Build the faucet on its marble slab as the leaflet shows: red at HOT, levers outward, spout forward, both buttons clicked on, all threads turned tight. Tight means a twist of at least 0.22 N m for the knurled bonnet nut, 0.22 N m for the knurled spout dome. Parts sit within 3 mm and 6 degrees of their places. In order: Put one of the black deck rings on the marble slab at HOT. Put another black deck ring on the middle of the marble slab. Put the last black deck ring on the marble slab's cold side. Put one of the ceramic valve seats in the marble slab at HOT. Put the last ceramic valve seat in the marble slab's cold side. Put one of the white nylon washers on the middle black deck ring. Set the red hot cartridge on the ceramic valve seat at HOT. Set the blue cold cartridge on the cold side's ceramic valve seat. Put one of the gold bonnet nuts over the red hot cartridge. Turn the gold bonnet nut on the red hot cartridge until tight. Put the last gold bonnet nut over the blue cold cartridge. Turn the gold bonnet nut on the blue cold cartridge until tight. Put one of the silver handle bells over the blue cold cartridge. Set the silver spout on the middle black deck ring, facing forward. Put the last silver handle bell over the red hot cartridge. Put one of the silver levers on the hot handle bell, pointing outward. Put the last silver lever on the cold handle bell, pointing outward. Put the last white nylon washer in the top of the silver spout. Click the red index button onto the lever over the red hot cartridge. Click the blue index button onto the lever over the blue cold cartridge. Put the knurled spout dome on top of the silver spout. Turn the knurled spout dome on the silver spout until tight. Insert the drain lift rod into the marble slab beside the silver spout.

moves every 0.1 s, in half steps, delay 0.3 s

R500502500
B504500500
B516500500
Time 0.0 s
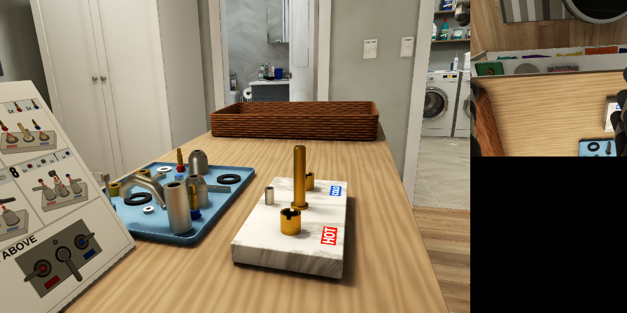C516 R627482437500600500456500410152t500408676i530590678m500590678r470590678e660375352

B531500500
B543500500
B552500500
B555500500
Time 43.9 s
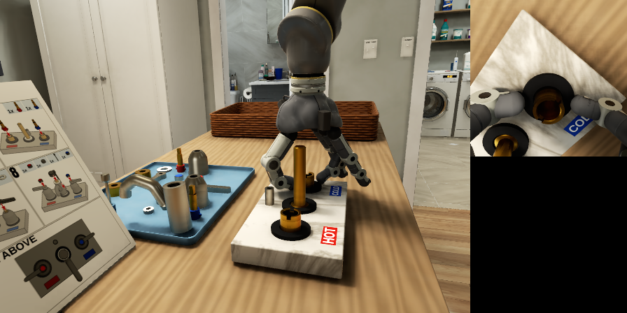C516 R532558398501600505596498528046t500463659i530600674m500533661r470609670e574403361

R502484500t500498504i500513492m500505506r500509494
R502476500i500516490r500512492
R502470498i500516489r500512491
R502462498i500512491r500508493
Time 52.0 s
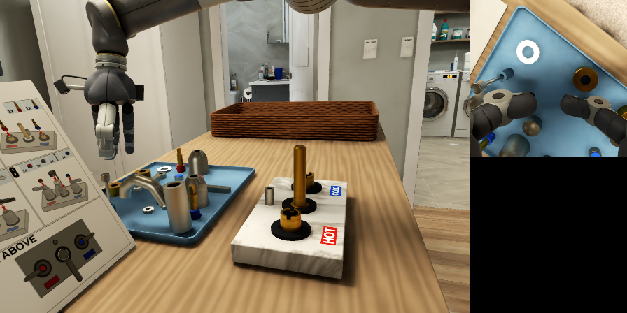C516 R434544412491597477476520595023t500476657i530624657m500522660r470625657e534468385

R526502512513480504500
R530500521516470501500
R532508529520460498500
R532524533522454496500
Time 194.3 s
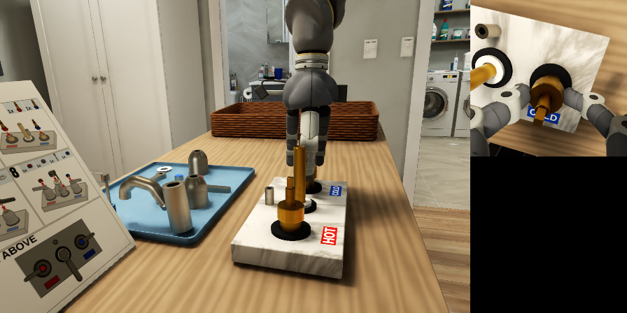C516 R532549399493599486527516595032t500469676i530595676m500525676r470601674e591401376

R503500495493596485500
R502500498493596485500t500520493m500478493
R502502498493596485500
R504502497493594485500
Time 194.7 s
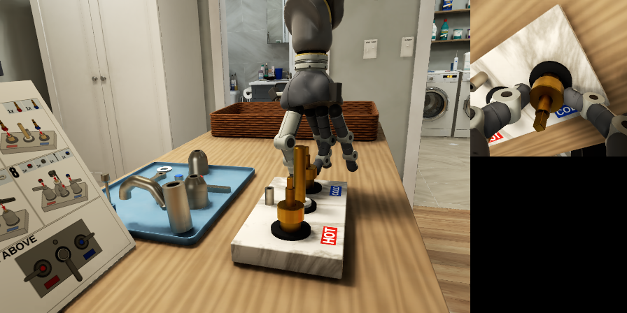C516 R532549399494599486586512549032t500469676i530595676m500525676r470600675e587401372

R504502497493594485500m500476492
R504502497493596485500
R504502497495596485500
R504502497495588485500t500517494m500474490
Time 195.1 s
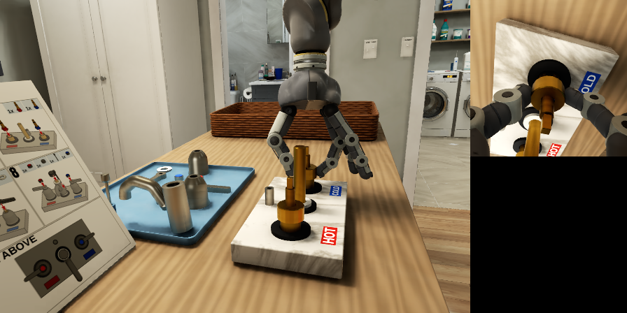C516 R532549399495599484597501477032t500471675i530595676m500526678r470600675e583401368

R506502497496554490500e470514505
hold
hold
hold
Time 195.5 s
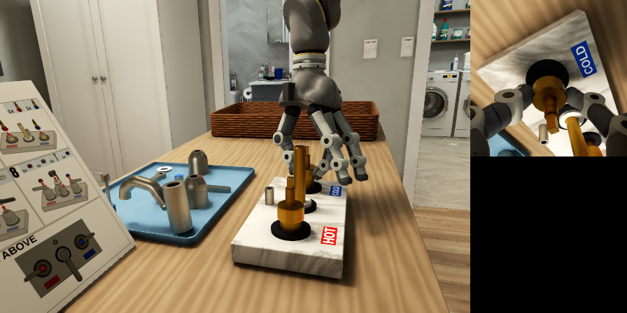C516 R532549399495599484561491421032t500472675i530595676m500527679r470600675e580402363

Rt500508498m500485495
Rt500501500m500499500
Rt500499500m500501500
Rt500498500m500503500
Rt500497500m500504500
R504502497t500497500
R502502498500500500500
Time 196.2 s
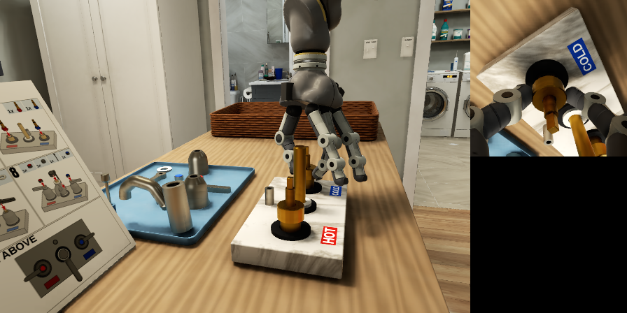C516 R532549399495599484558490419035t500471675i530595676m500529679r470600675e580401363

hold
R504500499501478504500
R504500499504438510500i500505497m500502500r500504497
R502502500504412513500i500507497m500502499r500506497
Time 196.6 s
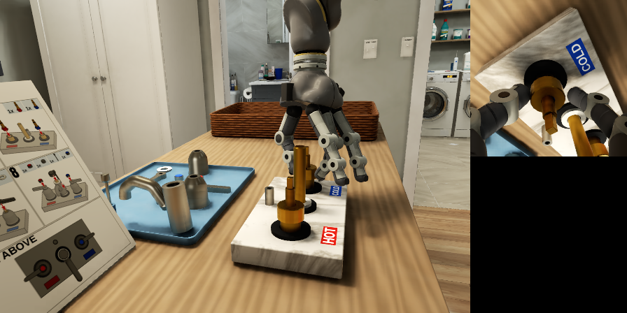C516 R532549398495599484558490419042t500467675i530595676m500532679r470600675e580401364

R502502500505406515500i500506497
R502500500505406517500t500501500i500507496r500506496
R504500499505404517500t500500501i500514491m500499500r500507495
R504502501505404517500t500499501i500516489r500508494
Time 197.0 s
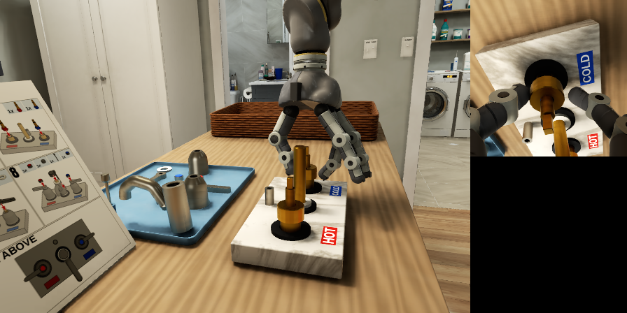C516 R532550398496599484590497457044t500467675i530600674m500534679r470605672e582401367

R502502500505404517500i500514491r500511491
R502500500507404515500i500509494r500510492e500514536
R502500500507406515500i500505496r500508494
R502500500505406517500i500503497r500505496
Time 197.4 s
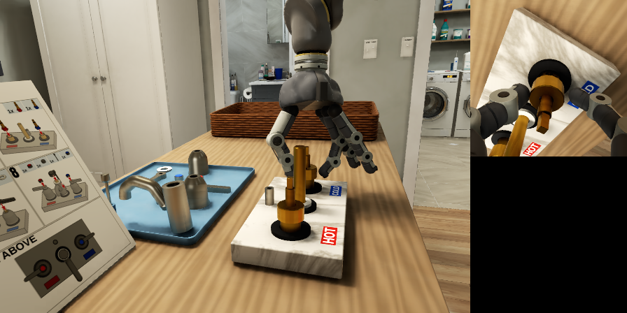C516 R532550399494599484595510531044t500466676i530615664m500533678r470613666e586401370

R502502500505406515500i500504497r500503498
R502502500505404515500i500503497
R500500500505404515500i500504496r500503497
R502500500505404517500r500502498
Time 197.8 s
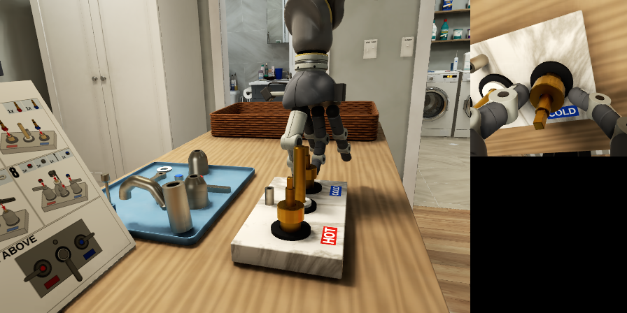C516 R532550399494599485555516582044t500466676i530620661m500533678r470623658e589401374

R502500500505406517500r500501499
R502500500505406515500
R502500498505404515500e502522548
R502502498505404515500
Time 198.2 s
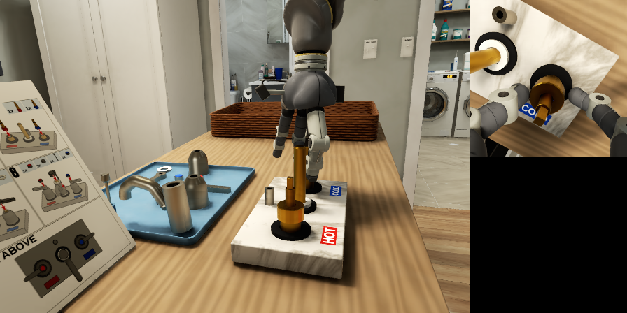C516 R532550399493598484472513595044t500466676i530624657m500533678r470625657e594402380

R504500499505406515500
R504500497505406515500
R502500498505406517500
R502500498504428513500
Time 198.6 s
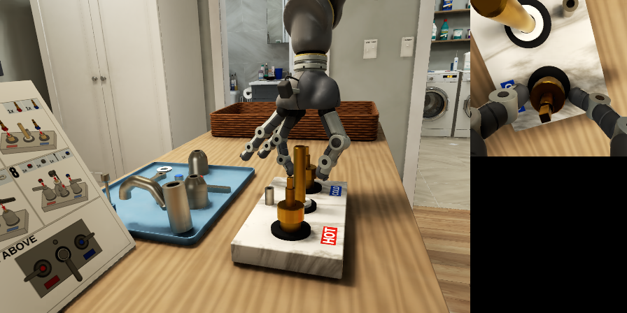C516 R532550399494598483419505558044t500466676i530624657m500533678r470625657e597403385

R504500499501466506500
hold
hold
Rt500504500m500495500
